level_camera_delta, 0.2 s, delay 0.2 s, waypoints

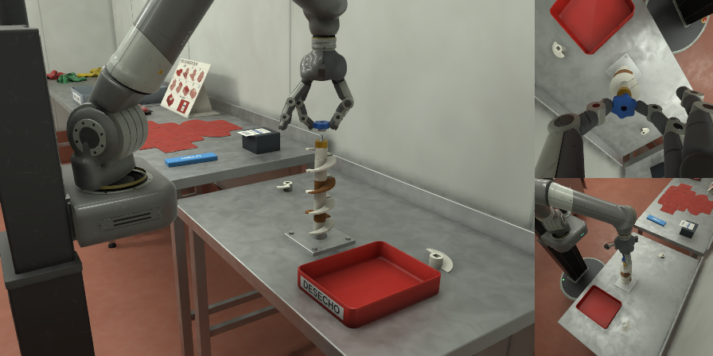R 134 277 1219, 0 100 1, -98 0 19, 34, tips 0 -30 175, 30 94 176, 0 28 178, -30 94 176. Camera 610, 0 33 94, 100 1 0

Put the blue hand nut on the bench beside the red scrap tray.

R498495496500500500486t500527490i500500500m500458481r500500500
